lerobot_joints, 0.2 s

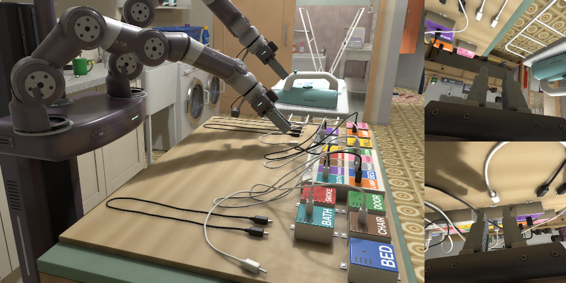R joints -48 44 51 19 -48 39 71, 573 221 72, 71 9 -70, -13 99 -1, 26. L joints 34 18 12 104 -104 -13 92, 526 446 193, 67 19 -71, -29 96 -2, 26. Torso joints 682. Base. Camera 701 -860 390, -30 90 -32, 95 32 0
{"right_j1.pos": -47.7, "right_j2.pos": 44.1, "right_j3.pos": 51.0, "right_j4.pos": 19.3, "right_j5.pos": -48.0, "right_j6.pos": 38.6, "right_j7.pos": 71.4, "right_grip.pos": 27, "left_j1.pos": 34.0, "left_j2.pos": 18.4, "left_j3.pos": 11.7, "left_j4.pos": 103.7, "left_j5.pos": -103.6, "left_j6.pos": -12.9, "left_j7.pos": 92.2, "left_grip.pos": 27, "t1.pos": 681.5, "forward.pos": 0.0, "left.pos": 0.0, "turn_left.pos": 0.0}

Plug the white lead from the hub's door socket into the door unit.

{"right_j1.pos": -45.8, "right_j2.pos": 47.2, "right_j3.pos": 48.6, "right_j4.pos": 19.8, "right_j5.pos": -46.0, "right_j6.pos": 33.8, "right_j7.pos": 66.5, "right_grip.pos": 27, "left_j1.pos": 34.0, "left_j2.pos": 18.6, "left_j3.pos": 11.5, "left_j4.pos": 103.6, "left_j5.pos": -103.9, "left_j6.pos": -12.8, "left_j7.pos": 92.5, "left_grip.pos": 27, "t1.pos": 681.5, "forward.pos": 0.1, "left.pos": -0.1, "turn_left.pos": 0.0}
